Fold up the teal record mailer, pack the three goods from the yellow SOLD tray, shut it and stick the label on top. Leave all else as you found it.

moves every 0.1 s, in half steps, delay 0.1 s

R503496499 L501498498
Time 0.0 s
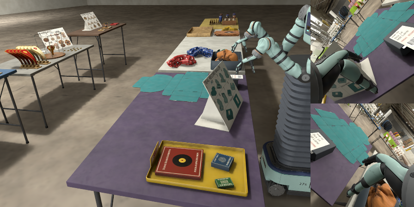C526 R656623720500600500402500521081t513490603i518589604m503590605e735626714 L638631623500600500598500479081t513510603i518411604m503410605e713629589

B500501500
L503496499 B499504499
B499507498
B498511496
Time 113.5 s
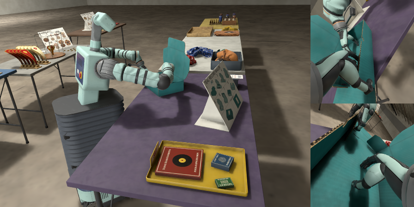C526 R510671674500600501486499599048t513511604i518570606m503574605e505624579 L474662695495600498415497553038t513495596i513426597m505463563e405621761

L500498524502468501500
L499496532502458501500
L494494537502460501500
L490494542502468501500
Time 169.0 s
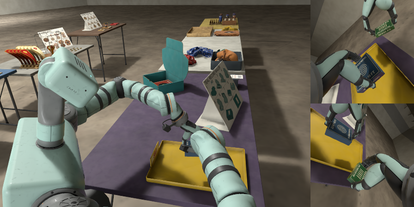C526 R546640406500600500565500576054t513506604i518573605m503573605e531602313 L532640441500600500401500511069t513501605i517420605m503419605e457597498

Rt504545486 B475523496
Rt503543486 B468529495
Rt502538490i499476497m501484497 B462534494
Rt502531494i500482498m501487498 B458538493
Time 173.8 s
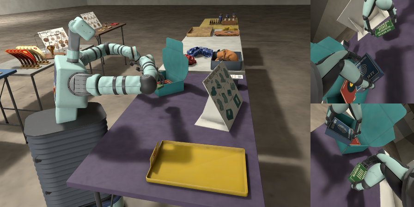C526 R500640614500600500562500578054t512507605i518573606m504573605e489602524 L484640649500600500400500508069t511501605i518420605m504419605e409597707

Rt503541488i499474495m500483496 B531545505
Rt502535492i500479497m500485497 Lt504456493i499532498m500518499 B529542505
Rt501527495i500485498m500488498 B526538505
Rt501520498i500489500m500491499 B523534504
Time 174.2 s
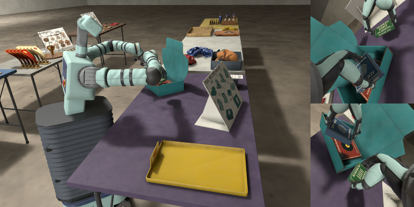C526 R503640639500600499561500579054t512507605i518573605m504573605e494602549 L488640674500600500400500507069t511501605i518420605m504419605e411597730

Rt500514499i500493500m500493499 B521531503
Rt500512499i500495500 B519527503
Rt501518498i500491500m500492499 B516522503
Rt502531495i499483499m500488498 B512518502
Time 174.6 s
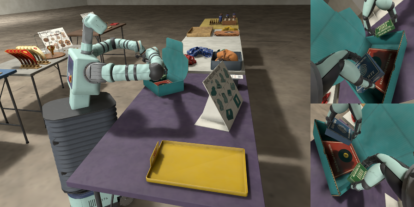C526 R506640656501600499560500580055t512506604i518573605m503573605e497602564 L489640691500600500400500506069t512501605i518420605m504419605e412597745

Rt504544487i499473495m500482496 B509514501
Rt504546486i499472495 B507510501
Rm501481496 Lt504456493 B504505501
hold
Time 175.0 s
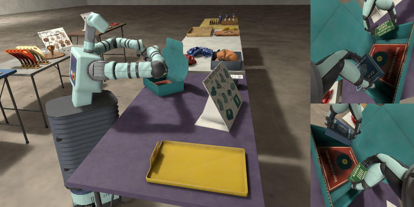C526 R506640663501600500560500580054t512507605i518573605m503573605e498602570 L490640698500600500400500505069t512501605i518420605m504419605e413597750

Rt504541488i499474496m500483497
Rt503536491i499479497m500485497
Rt502528495i499484499m500488498
Rt501520498i500489500m500491499
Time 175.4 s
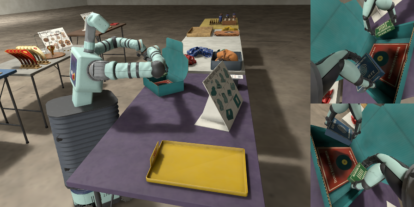C526 R507640663500600500560500580054t512507605i518573605m503573605e498602570 L490640697500600500400500505069t513501605i518420605m504419605e413597750

Rt501516499i500492500m500492499
Rt501515499i500492500
Rt501522497i500488499m500490498
Rt502535492i499479497m500486497
Rt504545486i499472495m501482496
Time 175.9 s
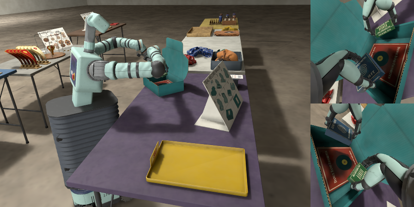C526 R507640663500600500560500580055t512506605i518573605m503573605e498602570 L490640697500600500400500505069t513501605i517420605m504419605e413597750

R503504508t504546485 L508502497
R515518524 L528516495
R522532534t503543487 L540532494
R520540533t502538490i499477497m500484497 L537540495
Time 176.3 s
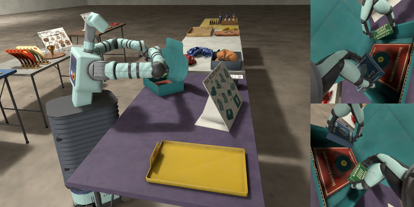C526 R509643667500600500560500580053t513507605i518573605m504573605e498603573 L495643697500600500400500505069t513501605i517420605m504419605e415599749

R514550524t502530494i499483498m500487498 L526548496
R505562509t501522497i500488499m500490499 L511560496
R497564501t501515499i500493500m500492499 L500564496
R496558498t500512499i500495500m500493499 L496558498
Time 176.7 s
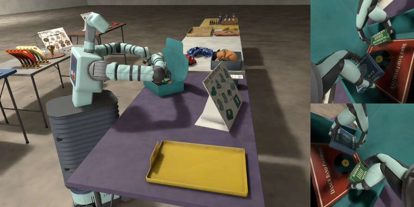C526 R512656671500600499560500580055t512506605i518573605m503573605e498611578 L500656696499600500400499505069t513501605i517420605m504419605e419606746

R499548497t500514499i500494500 L498546499
R498532499t501524497i499488499m500490498 L498532499
R496518498t503537491i499478497m500485497 L496516498
Rt504546486i499472495m500482496 L496504498
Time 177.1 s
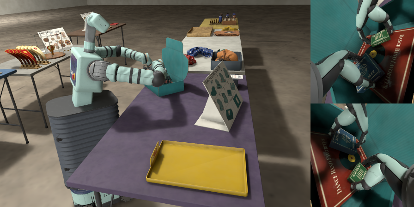C526 R512666671500600500560500580055t512506604i518573605m503573605e497618578 L500666696500600500400500505069t513501605i517420605m504419605e419613745

hold
R498496499m501482496
Rt503541488i500474496m501483497
Rt502536491i500479497m501485497
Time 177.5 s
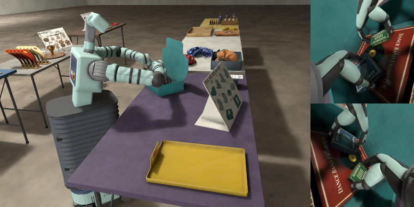C526 R512666671500600500560500580054t512507605i518573605m503573605e497619578 L500666696500600500400500505069t513501605i517420605m504419605e419614745

Rt501528495i500484499m500488498
Rt500520498i499489500m500491499 L499496502
R499496502t500515499i499493500m500492499
Rt500513499i500494500m500493499
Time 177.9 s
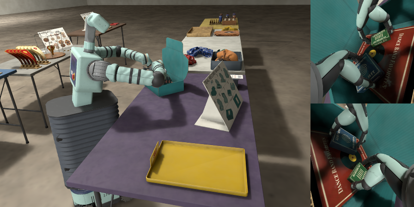C526 R512666671500600500560500580055t512506605i518573605m503573605e497619578 L500666696500600500400500505069t513501605i517420605m504419605e419614745

R498496499t501519498i500491500m500492499
Rt502531495i500483499m500488498
Rt502532494i499481498 L498498499t502464497i499526500m500514499
Rt500512500i500493500m500495500 Lt500486501i500510501m500505500
Rt500499500i500501500m500501500 Lt500501500i500499500m500499500
Rt500498500i500502500 Lt500501500i500499500m500499500
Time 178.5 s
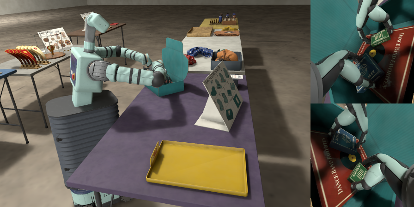C526 R512666671500600500560500580055t512506605i518573605m503573605e497619578 L500667697500600500400500505070t513502605i517419605m503419605e419614745

Rt500498500i500502500m500502500 Lt500501500i500499500m500498500
Rt500498500i500502500m500502500 Lt500501500i500498500m500498500
Rt500495500i500505500m500505500 Lt500504500i500496500m500495500
Rt500494500i500506500m500506500 Lt500506499i500494499m500494500
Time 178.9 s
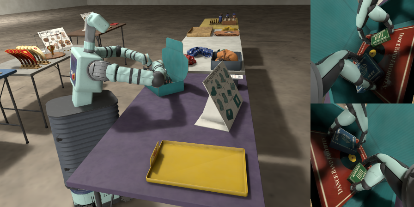C526 R512666671500600500560500580060t512503604i518576605m503575605e497619578 L500667697500600500400500505076t513504604i518416605m503417605e419614745

Lt500504499i500495499
Li500498500
Rt501500500 L496494498i500501500
R498484499 L496482498
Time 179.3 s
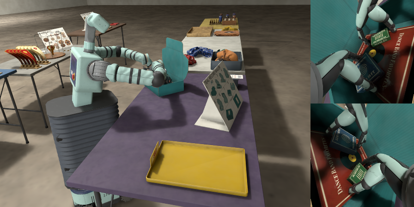C526 R512666671500600500560500580072t512497604i518581606m503581605e497619578 L500667697500600500400500505081t513509603i518411604m503411605e419614745

R496466498 L498466499
R495450496500498500500 L496450500
R494440493 L489440500
R487430481500496500500 L477430503500504500500
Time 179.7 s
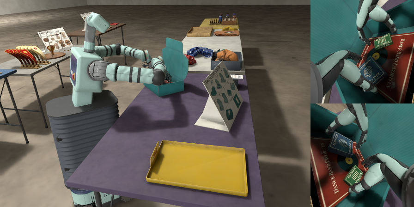C526 R512659671501600500559500580072t513497604i518581606m503581605e497615577 L499659697500600500400500505081t513510603i518412604m503411605e419611745

R481426465500494500500 L462426507500506500500
R476430452500492500500 L448430514500508500500
R475438443499490502500 L438440516499510502500
R477448439499488502500 L436448520499512502500
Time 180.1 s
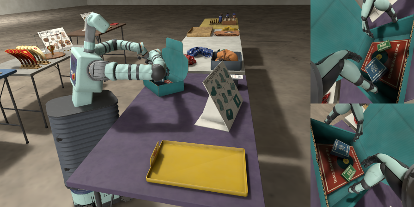C526 R508644663501600500555499583072t513497604i518581606m503581605e498606570 L490644699501600500401501510081t513510603i518412604m503411605e413602750

R478458442499488502500 L443458520501512503500
R484474462 L463474514
R494488484 L484488506499502502500
R500496496498498499500
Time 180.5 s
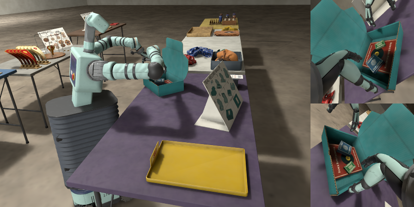C526 R504637653500600500550500587072t513497604i518581606m503581605e495600558 L480637702500600500401500517081t513510603i518412604m503411605e402596756

hold
hold
hold
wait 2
L498498499
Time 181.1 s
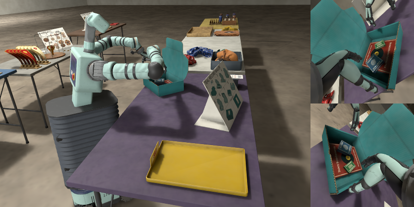C526 R504637653501600500549500587072t513497604i518581606m503581605e495600558 L480637702500600500401500517081t513510603i518412604m503411605e402596756

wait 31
R504484511507508494500t500495500i500505500m500505500 L494490519501500494500t500491501i500508501m500504500
R509472524515518487500t500492499i500508499m500508500 L491482540499498488500i500514501m500510500
R508468530519522482500 L486478551498496486500t500492501i500508501m500512500
R509466528520522480500 L484478554498496486500t500494500i500506500m500510500
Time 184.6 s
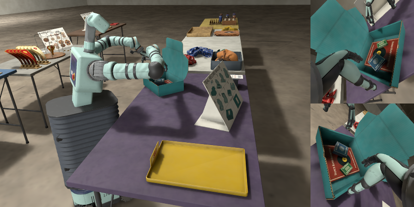C526 R506633656507600506556491582081t513491604i518588605m503587605e496600561 L480635708505600499401505515069t513502604i518422605m503418605e394595758

R512464527521522479500 L484478554498496486500t499495500m500505500
R512464527521524479500 L485478553498496484500t500495500i500503500m500501500
R512464527521524479500 L487478553500496485500t500482499i500512500m500506499
R514460528521524479500 L489478554500496485500t500499500i500501500m500501500
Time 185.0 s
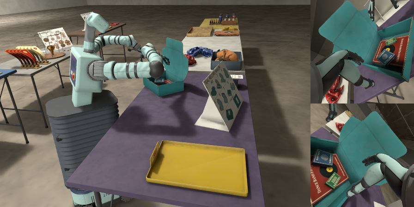C526 R509627662522596517566472570081t513489603i518589604m503589605e497600565 L477631719516599498402516513059t513497604i518425605m504424605e384594760

R514456528521524479500 L489476554498496484500i500497500
R512454527520522480500 L491476555497496481500
R511448529519520482500 L498476554498494479500
R513446530516518483500 L504474550498494479500
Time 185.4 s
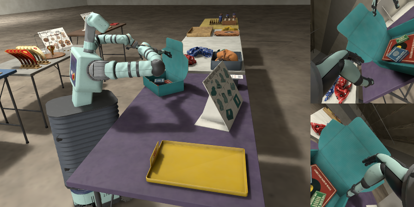C526 R513618669540588526571452552081t513489603i518589604m503589605e498600574 L476626731528596498404528509056t513494605i518426605m504426605e372592761

R511448529512514488500 L515476540498494479500
R509450528507508494500e498478539 L529480528499494478500e508506501
R509446528 L554482522499492478500
R509442528499500502500 L579482520500490476500
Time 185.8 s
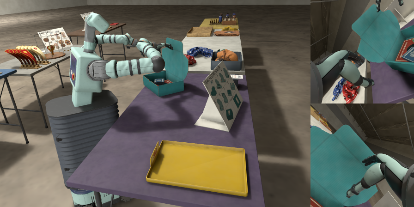C526 R516606676550582528572443540081t513489603i518589604m503589605e498597583 L480622741543590498410543505057t513495604i518426605m504426605e368592761

R510446526498500504500 L597484519502490477500
R511448525498500505500 L604486518501490478500
R510450522498500505500 L599486514501490478500
R507454518498498504500 L585488510502492481500
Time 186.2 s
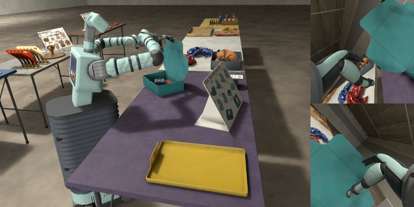C526 R519595683548584527573445540081t513489603i518589604m503589605e497590591 L500619746557582501418557499057t513495604i518426605m504426605e384601761

R502470510499498502500 L550492505501494487500
R499486502 L518494499
hold
L499496497501500498500
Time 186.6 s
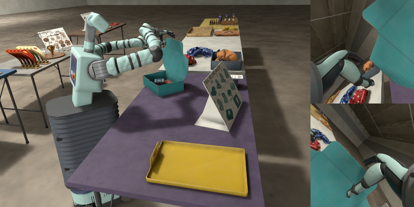C526 R520589686546585526574448542081t513489603i518589604m503589605e496587595 L513617748564577503423564496057t513495604i518426605m504426605e395608758

L499496497
hold
hold
hold
R498498495 L498496495
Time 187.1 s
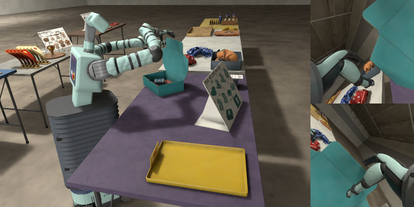C526 R520589686546585526574447542081t513489603i518589604m503589605e496587594 L513617748564576504424565496057t513495604i518426605m504426605e395608758

hold
R498496495 L498496495
hold
hold
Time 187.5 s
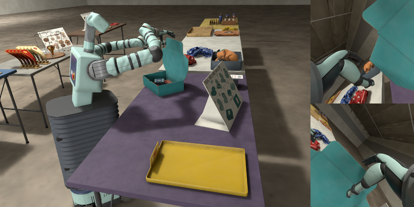C526 R520589686546585526574447542081t513489603i518589604m503589605e496587594 L513617748564576504424565496057t513495604i518426605m504426605e395608758

hold
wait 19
R531506514494500508500
R564514529491502516500
R568518530491502516500
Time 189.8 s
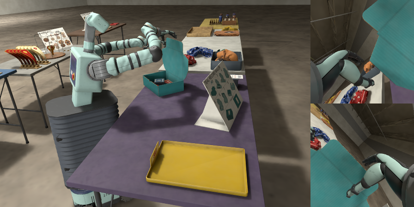C526 R525590688542588523577452543081t513489603i518589604m503589605e496587596 L513617748564576504424565496057t513495604i518426605m504426605e395608758

R558520526492500512500
R546524519496500509500
R536528514498500505500
R528532510498500504500
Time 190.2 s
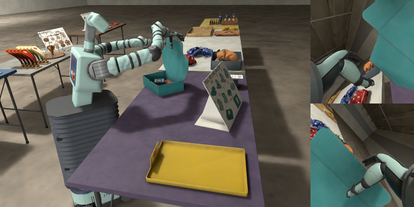C526 R537596694533593518581462545081t513489603i518589604m503589605e494588604 L513617748564576504424565496057t513495604i518426605m504426605e395608758

R523534508
R516530503500500500500
R508522501
R497508497506500492500e505508489
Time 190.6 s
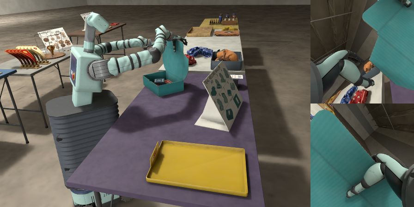C526 R542604696532593517582464545081t513489603i518589604m503589605e493593607 L513617748564576504424564496057t513495604i518426605m504426605e395608758

R486498492511500481500
R481492489514500473500
R479492488518500469500
R479494488519500467500t500502501
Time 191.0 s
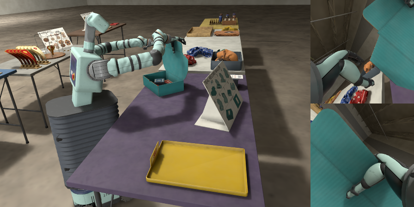C526 R539603695545586525575448541081t513488603i518589604m503589605e495594602 L513617748564576504424565496057t513495604i518426605m504426605e395608758

R477494488519500467500t500503501
R477498488519500467500
R478502490519500467500t501504501
R480508491518500464500e502536486
